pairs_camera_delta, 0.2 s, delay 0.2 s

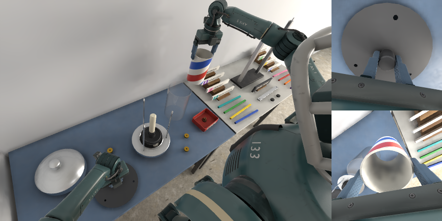R 181 -271 803, -12 62 77, 94 -19 29, 96. L -211 300 685, -12 62 77, 82 -38 43, 31. Base. Camera 766, 11 -63 -77

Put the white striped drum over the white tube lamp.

R: position x=-11 y=+12 z=-98 rotation rx=+0.6 ry=-2.4 rz=-2.9 grip=-4 | L: position x=+0 y=+0 z=+0 rotation rx=-0.1 ry=-0.1 rz=+0.1 grip=-10
